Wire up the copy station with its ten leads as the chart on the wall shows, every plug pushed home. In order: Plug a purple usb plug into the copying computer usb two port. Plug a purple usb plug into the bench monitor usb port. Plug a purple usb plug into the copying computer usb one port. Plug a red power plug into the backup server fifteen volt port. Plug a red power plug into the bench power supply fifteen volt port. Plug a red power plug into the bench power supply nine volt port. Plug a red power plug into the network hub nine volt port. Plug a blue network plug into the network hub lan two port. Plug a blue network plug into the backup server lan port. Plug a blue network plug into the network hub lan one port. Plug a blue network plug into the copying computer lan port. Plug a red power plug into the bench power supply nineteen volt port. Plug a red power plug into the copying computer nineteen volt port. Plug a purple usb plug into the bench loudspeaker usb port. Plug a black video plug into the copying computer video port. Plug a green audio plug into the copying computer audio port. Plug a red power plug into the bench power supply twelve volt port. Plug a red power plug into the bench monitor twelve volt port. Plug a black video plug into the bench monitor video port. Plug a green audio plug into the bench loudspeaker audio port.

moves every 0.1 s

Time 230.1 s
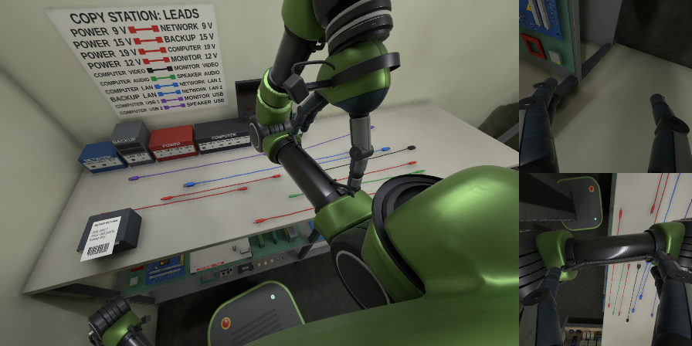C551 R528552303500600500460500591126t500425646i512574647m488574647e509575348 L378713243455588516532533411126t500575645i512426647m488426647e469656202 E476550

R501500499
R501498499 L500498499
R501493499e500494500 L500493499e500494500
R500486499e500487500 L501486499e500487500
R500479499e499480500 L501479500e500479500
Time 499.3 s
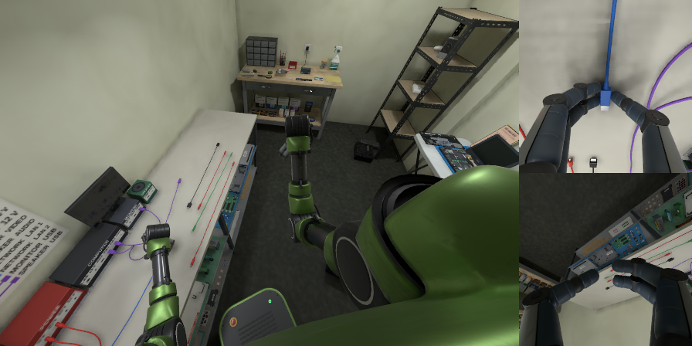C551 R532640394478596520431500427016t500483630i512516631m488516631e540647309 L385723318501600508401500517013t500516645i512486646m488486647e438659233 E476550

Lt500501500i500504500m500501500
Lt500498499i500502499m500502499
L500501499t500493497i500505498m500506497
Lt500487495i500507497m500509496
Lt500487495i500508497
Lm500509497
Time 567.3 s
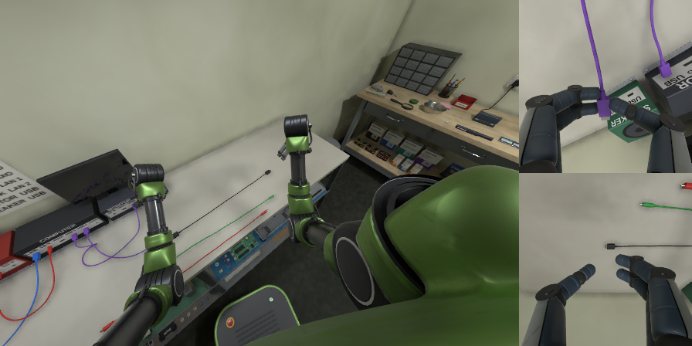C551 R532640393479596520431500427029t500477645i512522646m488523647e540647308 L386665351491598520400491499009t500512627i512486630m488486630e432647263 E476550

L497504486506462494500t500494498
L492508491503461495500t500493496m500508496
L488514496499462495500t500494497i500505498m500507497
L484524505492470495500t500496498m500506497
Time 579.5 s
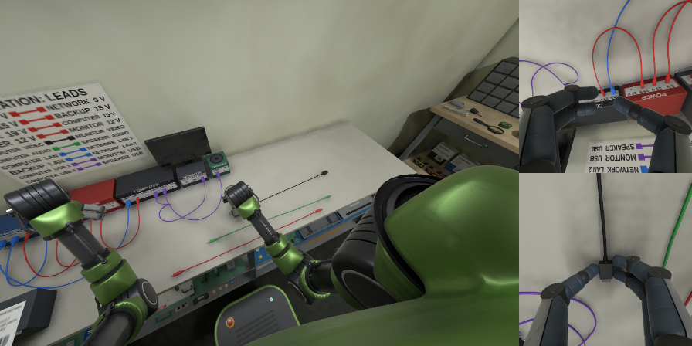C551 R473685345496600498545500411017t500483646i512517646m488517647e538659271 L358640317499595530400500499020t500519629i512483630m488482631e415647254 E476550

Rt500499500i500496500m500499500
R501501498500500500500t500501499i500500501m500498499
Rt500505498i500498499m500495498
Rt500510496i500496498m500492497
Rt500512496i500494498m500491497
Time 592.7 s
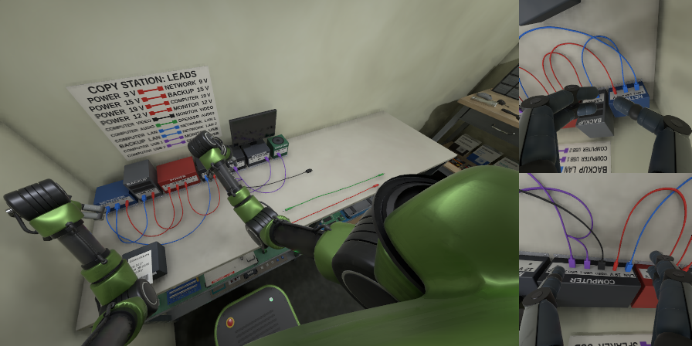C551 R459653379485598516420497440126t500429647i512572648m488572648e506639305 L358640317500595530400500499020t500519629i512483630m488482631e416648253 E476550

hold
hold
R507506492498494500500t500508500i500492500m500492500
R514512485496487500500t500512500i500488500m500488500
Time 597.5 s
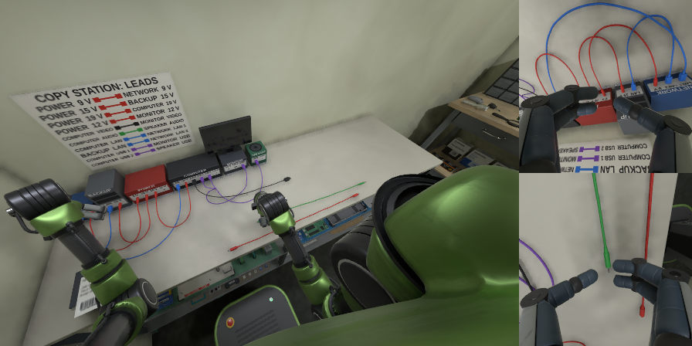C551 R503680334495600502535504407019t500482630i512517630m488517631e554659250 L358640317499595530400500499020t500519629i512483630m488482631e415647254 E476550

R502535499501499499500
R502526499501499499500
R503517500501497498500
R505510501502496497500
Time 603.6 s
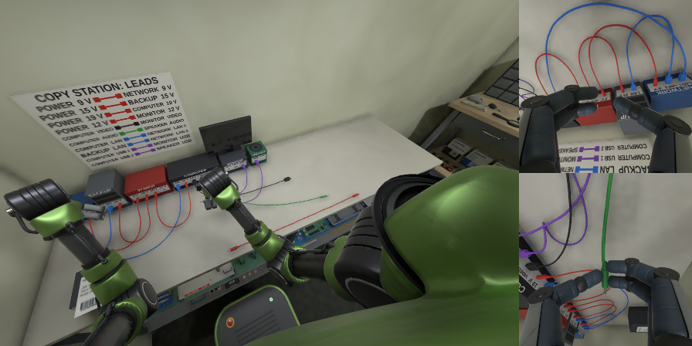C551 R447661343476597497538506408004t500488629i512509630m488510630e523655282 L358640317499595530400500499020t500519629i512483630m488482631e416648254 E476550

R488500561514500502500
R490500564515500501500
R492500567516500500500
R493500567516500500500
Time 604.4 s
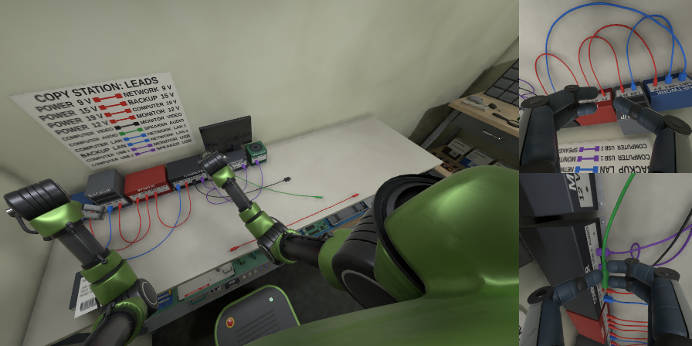C551 R441662386477593528538535414004t500488629i512510630m488510630e515648296 L358640317499595530400500499020t500519629i512483630m488482631e416648253 E476550

R499507533510501497500
R499508522507501497500
R499508513504501497500
R499507507
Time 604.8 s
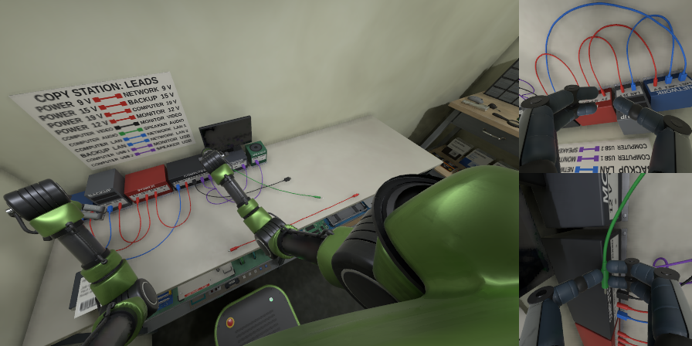C551 R441664395481591535539540417004t500488629i512510630m488510630e514646299 L358640317499595530400500499020t500519629i512483630m488482631e416648253 E476550

R499507504
R500508503
R500510503
R499512503
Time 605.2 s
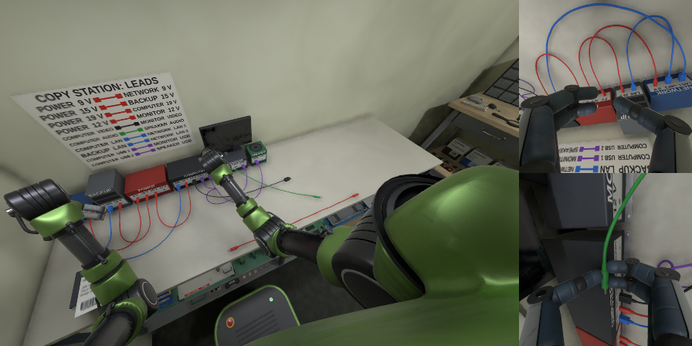C551 R440666397482591537539541418005t500488629i512510629m488509629e513645300 L358640317499595530400500499020t500519629i512483630m488482631e415648254 E476550

R500511503
hold
hold
hold
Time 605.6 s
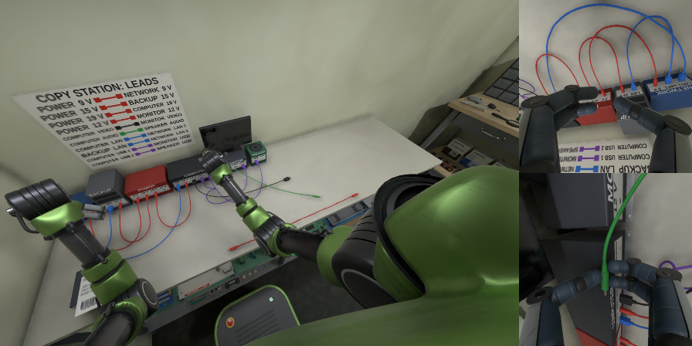C551 R439666398482591537539542418006t500488628i512511630m488511630e512645301 L358640317499595530400500499020t500519629i512483630m488482631e415648255 E476550

R504499495498502501500t500506497i500494498m500494498
R507489488496506501500
R511487480491512503500i500494498
R513486474487519504500t500506498
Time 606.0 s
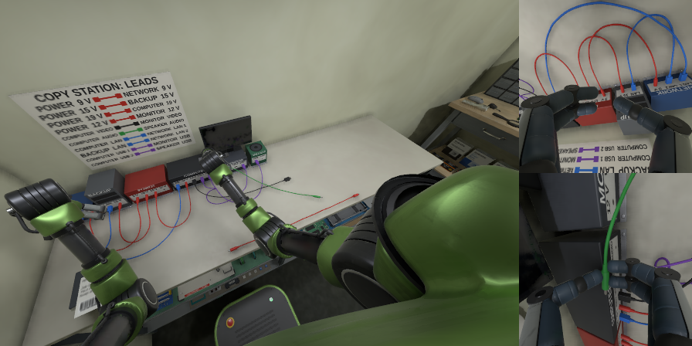C551 R441665394482592534534538414005t500489628i512510630m488510630e513646298 L358640317500596530400500499020t500519629i512483630m488482631e416647253 E476550

R515492471484526507500t500507497i500494497m500494497
R515497471482530509500
R513501475480532511500t500508496i500493497m500493497
R512503478480533512500
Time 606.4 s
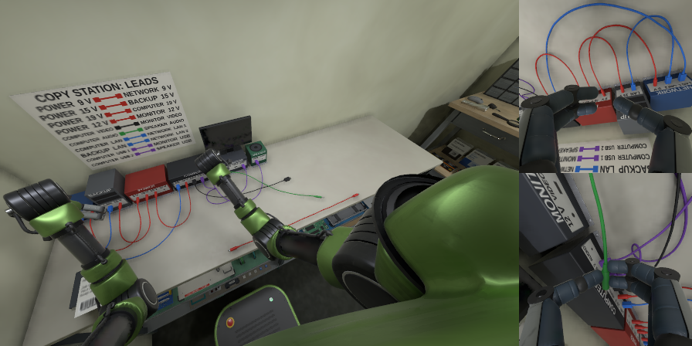C551 R445663385482596522503523403004t500489628i512510630m488510630e512646298 L358640317499595530400500499020t500519629i512483630m488482631e416648254 E476550

R510502481480533514500
R510502483480533515500
R509501484481533515500
R509501486481533514500
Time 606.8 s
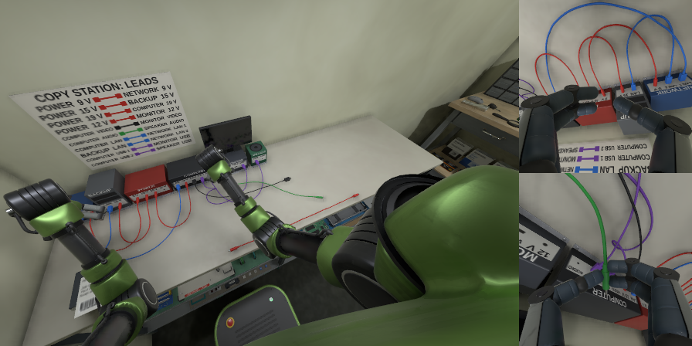C551 R448664379471595509465498406004t500489628i512510631m488510631e512645299 L358640317500595530400500499020t500519629i512483630m488482631e416647253 E476550

R509501489481533513500
R509502492481533512500
R508505497481534509500
R506510501481534506500
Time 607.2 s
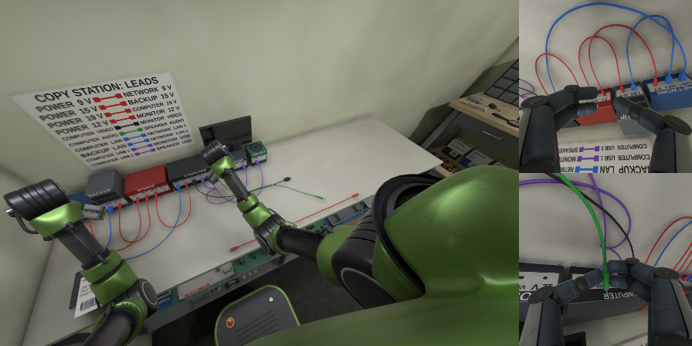C551 R450665376460592502435474428004t500489628i512510631m488510631e513644302 L358640317499595530400500499020t500519629i512483630m488482631e416648253 E476550

R502521511480529500500
R497531519481522495500
R494535524484513492500
R493533523488506492500
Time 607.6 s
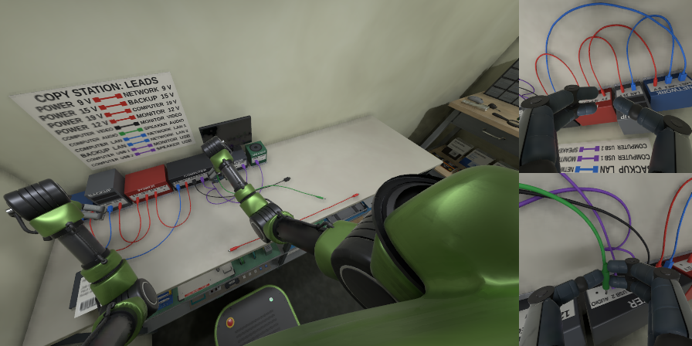C551 R449674381462592494418463456004t500489628i512510631m488510631e509637310 L358640317499595530400500499020t500519629i512483630m488482631e416648253 E476550

R494525519492502494500
R496516514
R498508508
hold
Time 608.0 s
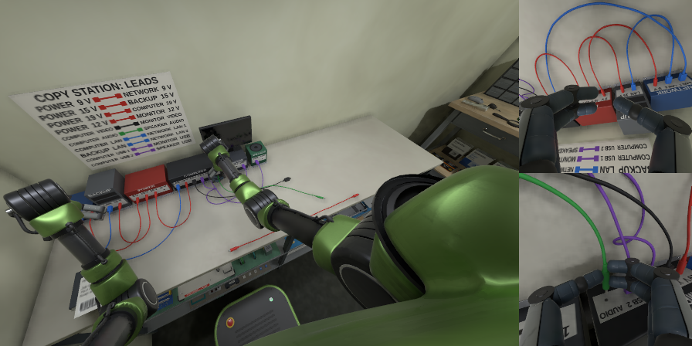C551 R448681386466593488416464460004t500489628i512510631m488510631e505629317 L358640316499595530400500499020t500519629i512483630m488482631e416648253 E476550

hold
hold
hold
R501499500502499501500
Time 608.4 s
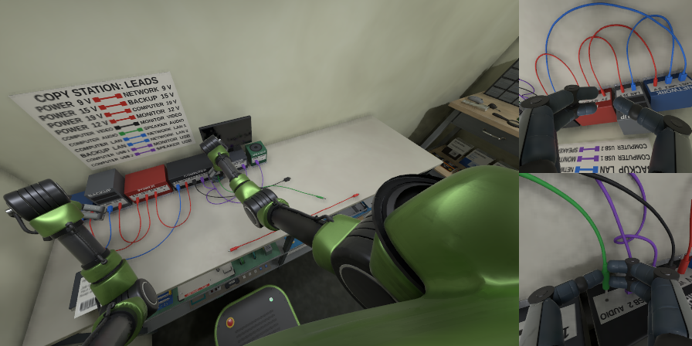C551 R448681386467593488416465460004t500489628i512510631m488510631e504629317 L358640317499595530400500499020t500519629i512483630m488482631e416648253 E476550

R502499500504498501500
R502499502
R501499503502499501500
R499499504
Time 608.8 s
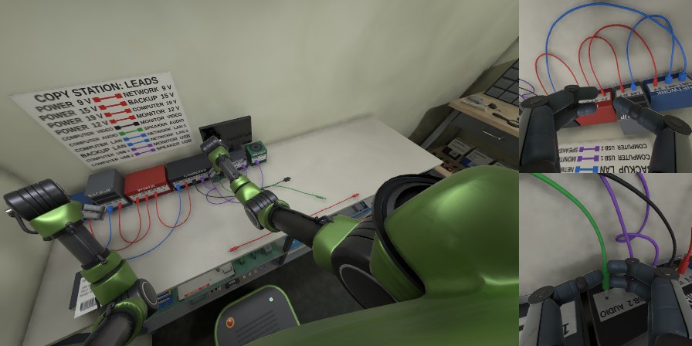C551 R448681387466593490417465457004t500489628i512510631m488510631e505630316 L358640317499595530400500499020t500519629i512483630m488482631e416648253 E476550

R499499505
R499499505
R499499505
R499499504
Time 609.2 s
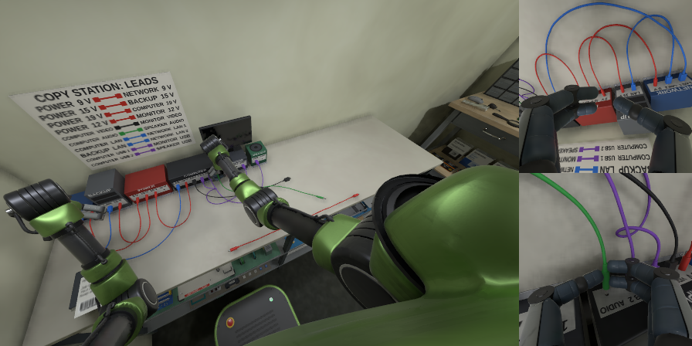C551 R447681389466593490417465457004t500489628i512510631m488510631e504629318 L358640317499595530400500499020t500519629i512483630m488482631e416648253 E476550

R499499504
hold
R500499502
hold
hold
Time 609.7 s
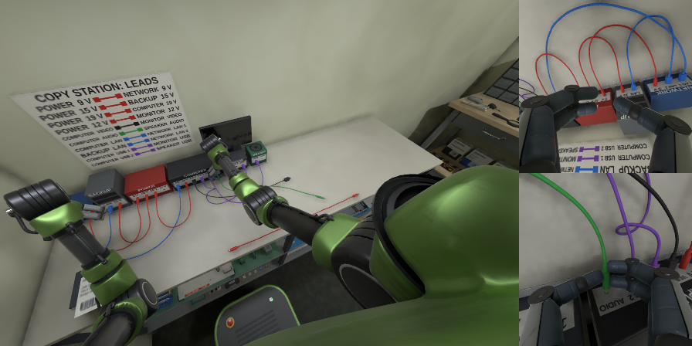C551 R446681390466593490417465457004t500489628i512510631m488510631e504627319 L358640317499595530400500499020t500519629i512483630m488482631e416648253 E476550

R500498503498499499500t500509494i500491495m500491495
R499498505496499498500t500512492i500489493m500489493
R498497507496499498500m500488493
R498498507t500512492
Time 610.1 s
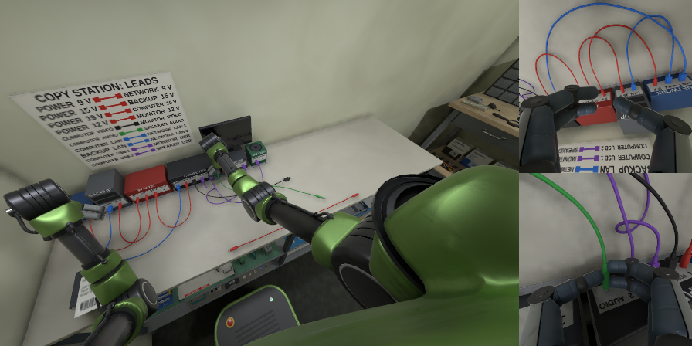C551 R446681391467594488417465457003t500490627i512510631m488510630e502624321 L358640317499595530400500499020t500519629i512483630m488482631e416648254 E476550

R498498507
R498498508
R497498509
R497498510
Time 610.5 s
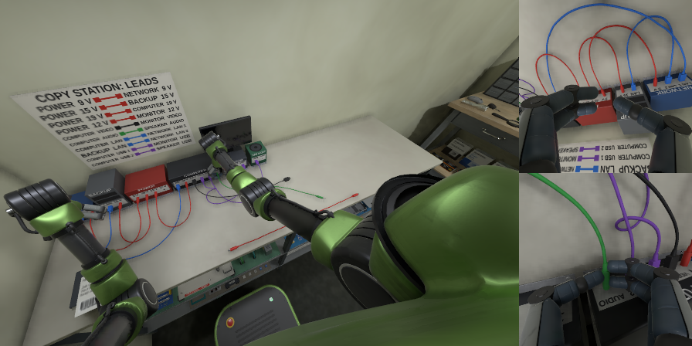C551 R445681393468594486416465458003t500490627i512510631m488510630e500621324 L358640317499595530400500499020t500519629i512483630m488482631e415648254 E476550

hold
hold
R500498503
R501498500
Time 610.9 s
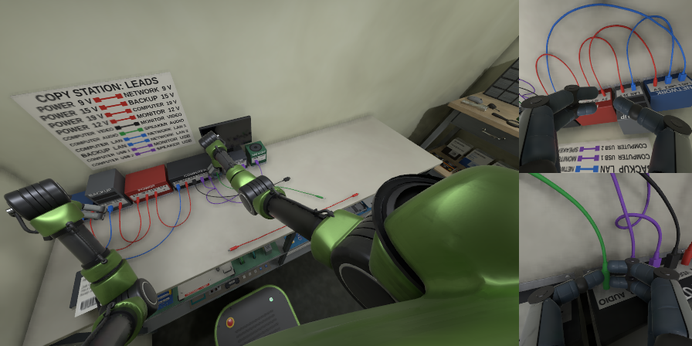C551 R445681393468594486416465458003t500490627i512510631m488510630e500620325 L358640317499595530400500499020t500519629i512483630m488482631e415648254 E476550

R501498499
hold
R501498500
hold
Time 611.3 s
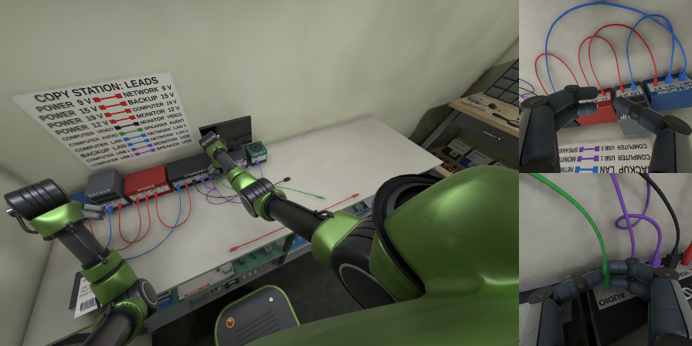C551 R446681392468594486416465458003t500490627i512510631m488510630e501622323 L358640317499595530400500499020t500519629i512483630m488482631e416647253 E476550

hold
hold
R501499499
hold
hold
